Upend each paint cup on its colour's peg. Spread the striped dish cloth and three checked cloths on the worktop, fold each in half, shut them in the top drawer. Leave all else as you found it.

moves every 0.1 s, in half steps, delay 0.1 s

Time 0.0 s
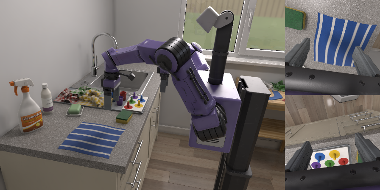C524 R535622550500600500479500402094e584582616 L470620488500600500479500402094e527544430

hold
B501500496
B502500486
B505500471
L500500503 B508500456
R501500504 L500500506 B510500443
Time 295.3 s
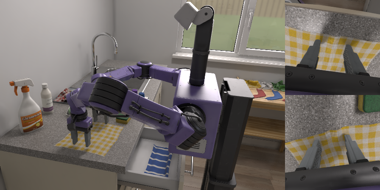C524 R452656509500600500597500475052e506602573 L439655460501600500403501525052e481566396

hold
hold
hold
hold
R500504500 L501504504
R500508497 L502510509
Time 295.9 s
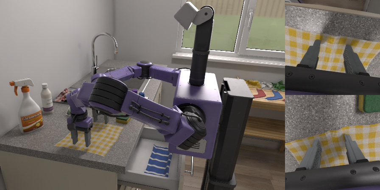C524 R452656509500600500597500475052e506602573 L439655460501600500403501525052e481566396

R499514496 L502516514
R498518494 L500518518
R498518494 L499518517499498501500
R499514496 L499514514
R499508499 L501510510
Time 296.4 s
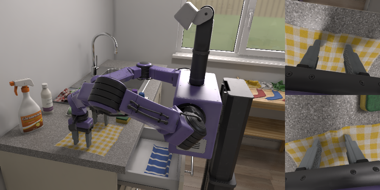C524 R452658508501600500597500475052e505603572 L440658462501600500403501525052e480567399

R499504499
hold
R500500500501500501500
hold
hold
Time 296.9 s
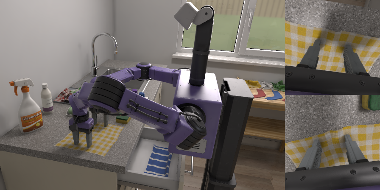C524 R452660508500600500597500475052e505604572 L440660464500600500403500524052e479567400

hold
R500502500 L500502500
R500506500
R501508499 L499506499
R501510499 L500506500
R501510499
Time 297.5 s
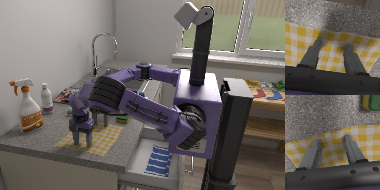C524 R452660508500600501597500475052e505604572 L440660464500600500403500524052e479567400

R500512500 L500504500
hold
R500510500 L499504499
R500510500500500500495 L500506500500500500495
hold
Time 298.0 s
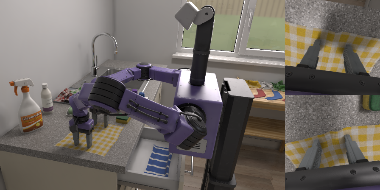C524 R452660508500600501597500475052e505604572 L440660464500600500403500524052e479567400

L499508499
R500508500
R500508500500500500496 L499506499500500500496
hold
hold
